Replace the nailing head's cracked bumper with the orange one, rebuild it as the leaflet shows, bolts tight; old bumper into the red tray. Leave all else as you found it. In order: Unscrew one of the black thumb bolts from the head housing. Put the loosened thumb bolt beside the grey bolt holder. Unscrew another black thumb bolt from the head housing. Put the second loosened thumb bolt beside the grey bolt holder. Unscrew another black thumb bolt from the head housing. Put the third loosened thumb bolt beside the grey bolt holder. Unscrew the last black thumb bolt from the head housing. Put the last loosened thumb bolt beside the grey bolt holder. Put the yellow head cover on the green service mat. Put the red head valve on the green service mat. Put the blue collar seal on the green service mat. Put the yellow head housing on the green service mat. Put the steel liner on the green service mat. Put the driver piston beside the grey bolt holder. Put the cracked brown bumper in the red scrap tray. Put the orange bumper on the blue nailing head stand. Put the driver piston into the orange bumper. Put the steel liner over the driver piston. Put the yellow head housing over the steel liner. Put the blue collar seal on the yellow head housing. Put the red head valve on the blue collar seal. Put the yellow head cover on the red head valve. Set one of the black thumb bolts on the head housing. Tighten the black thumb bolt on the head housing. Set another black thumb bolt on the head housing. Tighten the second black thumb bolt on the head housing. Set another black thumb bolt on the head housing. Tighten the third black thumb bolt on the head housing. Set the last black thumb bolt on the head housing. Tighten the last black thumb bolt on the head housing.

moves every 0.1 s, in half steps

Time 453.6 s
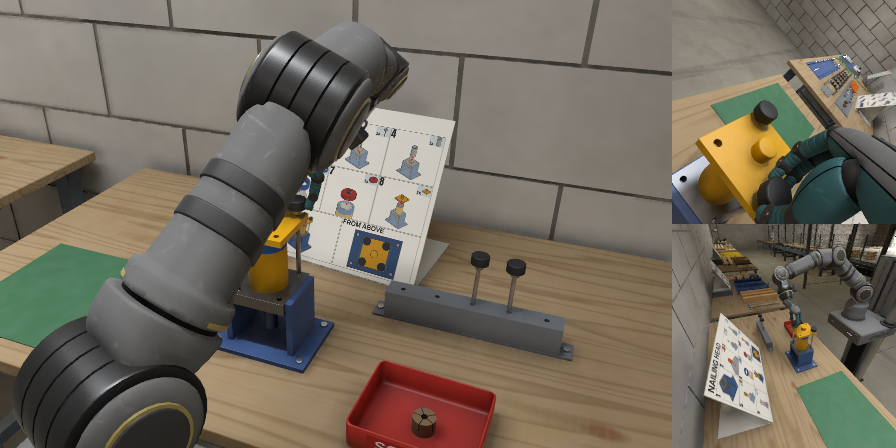C528 R491599446500600499403500523020t513522604i520555605m505555605e499540369

R500500500500528500500
R500500500500560500500
R500500500502596499500
R501500502502620499500
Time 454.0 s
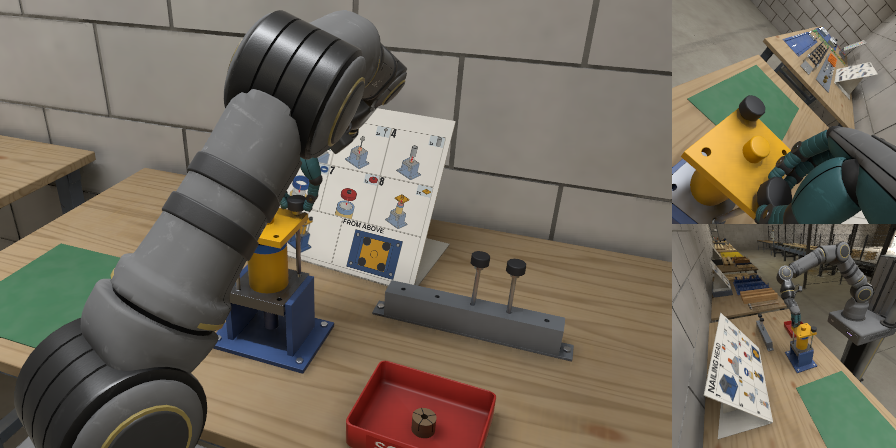C528 R491599446500600499409501542020t513522604i520554605m505555605e497533363

R501500502502636499500
R503502501502638499500
R503502501502624499500
R502502499502608499500
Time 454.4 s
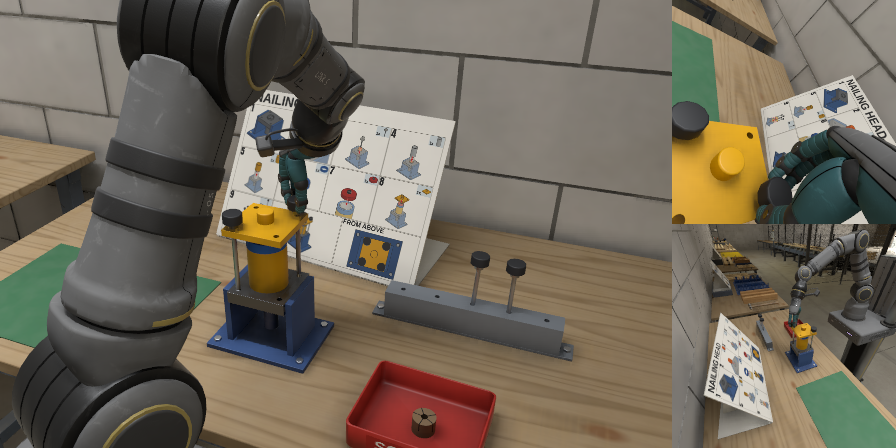C528 R491599446500600499474501597020t512522604i520554605m505555605e483522352

R502502499500596500500
R502502499500592500500
R500502500500588500500
R500500500499588498500
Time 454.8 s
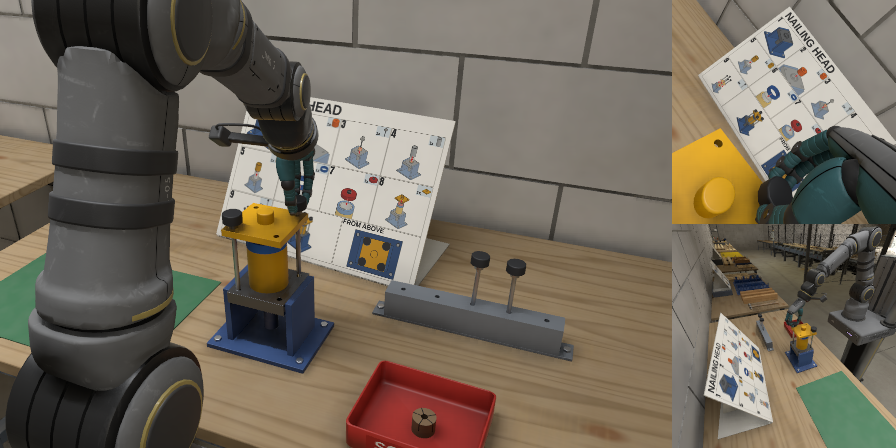C528 R491599446499600500530501595020t512522604i520555605m505555605e473520350

R502500499499600498500
R503500501498616497500
R503500501500630496500
R503500501500638496500
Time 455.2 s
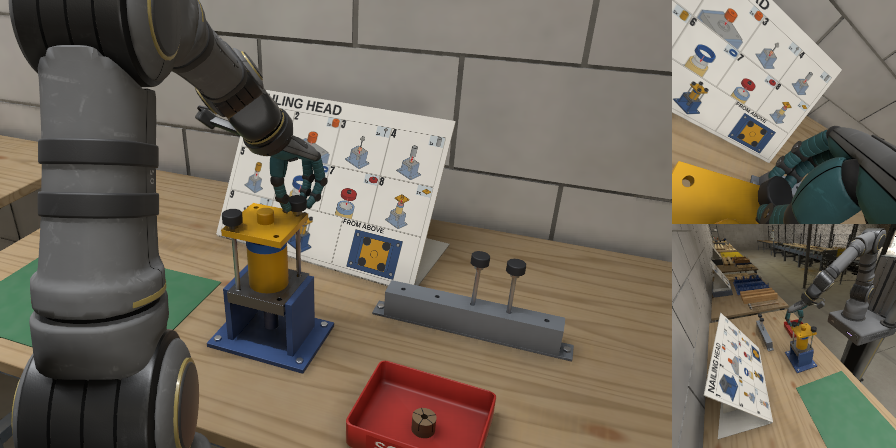C528 R491599446498600500581502558020t512523604i520555605m505556605e467522356

R503500501500642496500
R503500501498642497500
R502500499496642498500
R500500500497642499500
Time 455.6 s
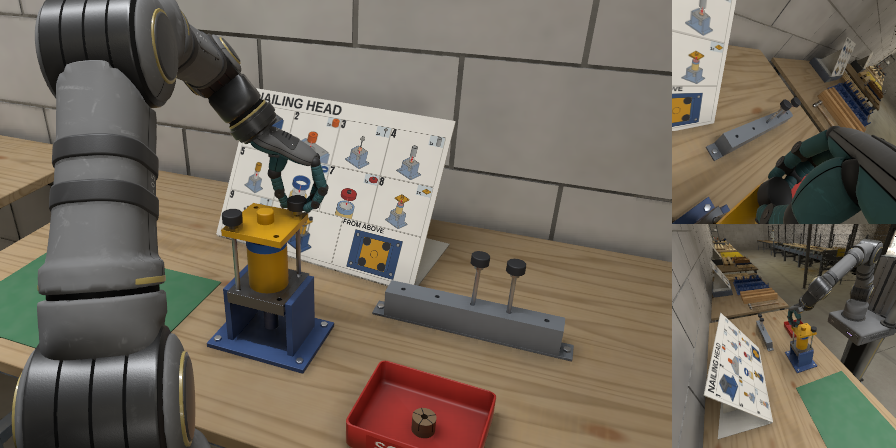C528 R491599446499600501599501488020t512522604i520555605m505555605e462532373

R500500500497630499500
R500500500497612499500
R499500498497576499500
R499500498498542501500
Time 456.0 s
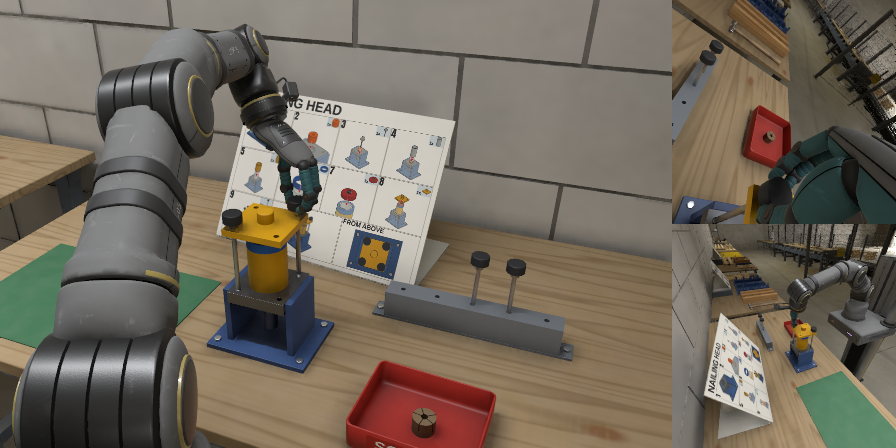C528 R491599446500600501561500421020t512523604i520555605m505556606e465549387

hold
hold
hold
R500500500500486500500t502514496i499493498m500493498
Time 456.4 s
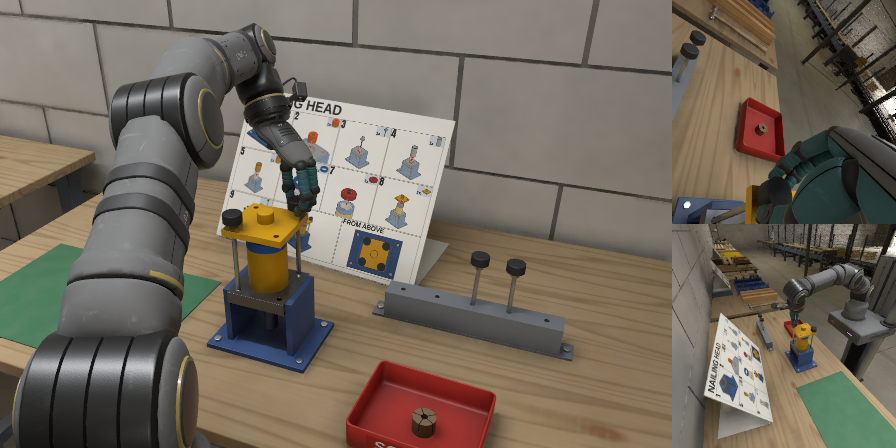C528 R491599446500600500555500417020t512523604i520555605m505556606e466552389

R500500500500468500500t501504499i500498499m500498499
R500500500500430500500t500499500i500501500m500501500
R500500500500394500500t499498500i500501500m500501500
R500500500500368500500t499498500i500501500m500502500
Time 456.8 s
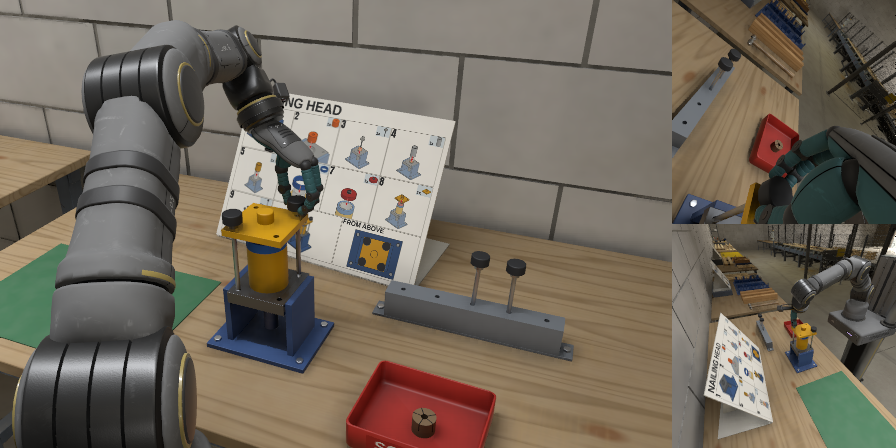C528 R491599446500600500580500440023t513521604i520557605m505557606e463542382

R502498499500360500500t499498500i500502500m500502500
R502498499500358500500t499496500i500504500m500504500
R502498499500358500500
R499498498500358500500t500498500
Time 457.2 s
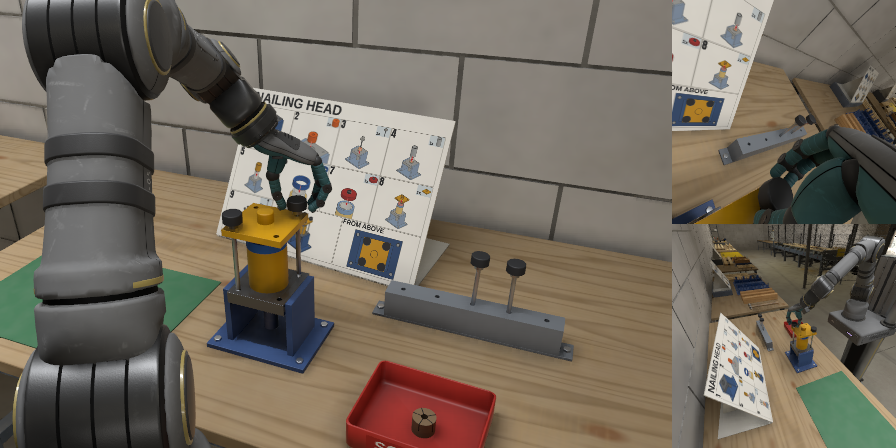C528 R491599446499600500598501519030t512518604i520560605m505561606e463526365

R499498498502360499500
R502498499502374499500
R503498498503390501500m501500499
R504498500501404502500
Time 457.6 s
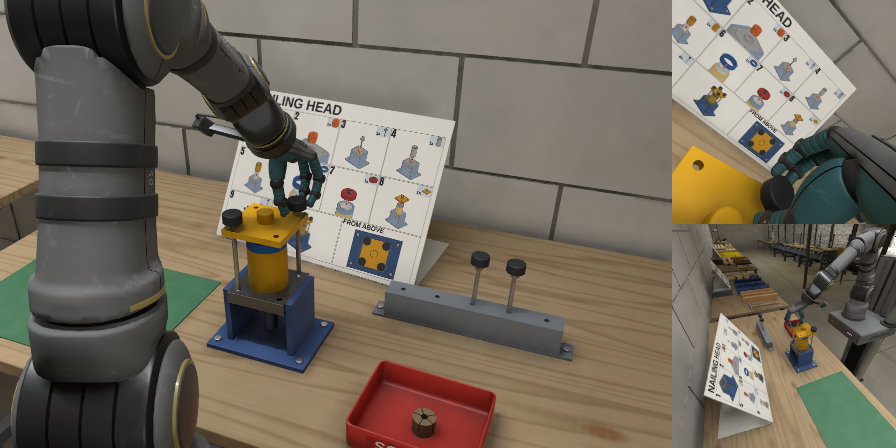C528 R491599446500600499557501582032t512517604i520561605m505562606e469520352

R506498501501410502500
R506498501500412500500
R504498502503412501500e559508501
R504498502501398502500
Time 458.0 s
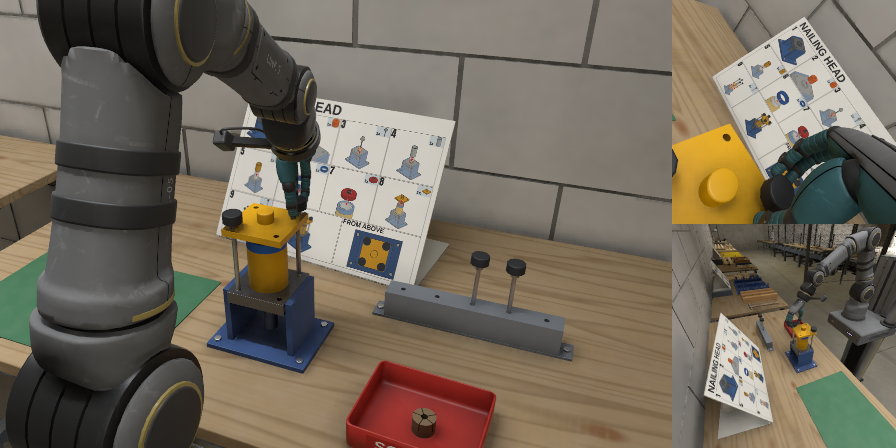C528 R491599446501600499507501600032t512517604i520561605m506562605e475520350

R503496505502382503500
R503494505502366503500
R502494503503360505500
R503496501500356504500
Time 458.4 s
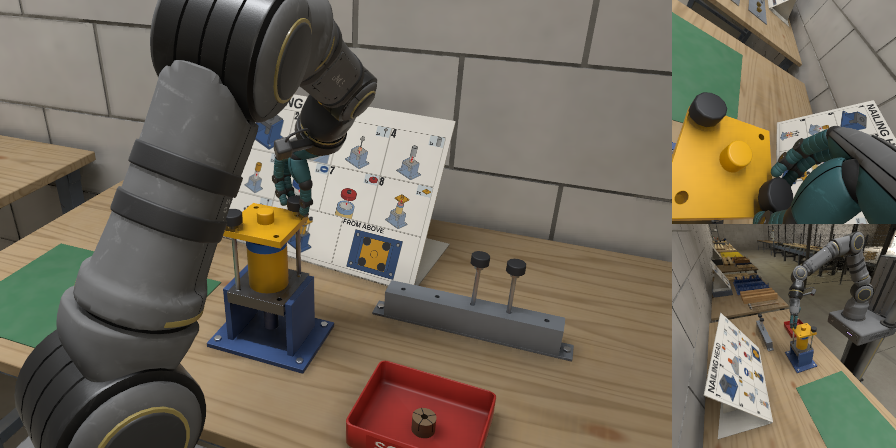C528 R491599446502600500438501579032t512517604i520561605m506562605e491526356

R504498500499356503500
R504500500499358503500
R504500500499360503500
R504500500498372501500
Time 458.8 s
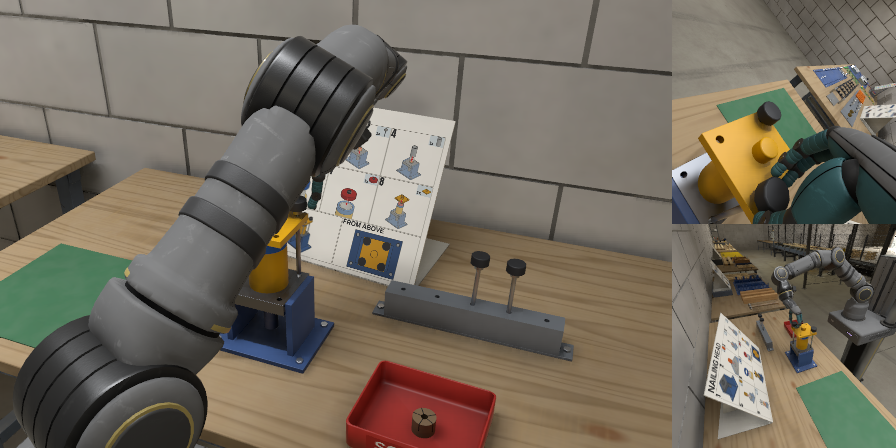C528 R491599447500600501400500505032t512517604i520561605m506562605e500543372

R503502498497392499500
R502502496497426499500
hold
hold
